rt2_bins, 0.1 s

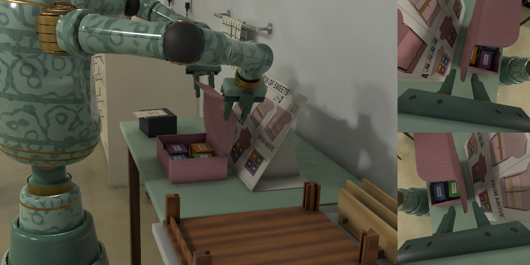R 512 -166 989, -6 50 -86, 100 0 -6, 40. L 509 157 975, -5 -50 -86, -100 -1 7, 36. Base. Camera 41 -1600 1412, 24 92 -30, 97 -24 1

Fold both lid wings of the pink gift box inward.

0 128 129 123 128 128 128 162 128 128 128 128 128 128 227 128 128 128
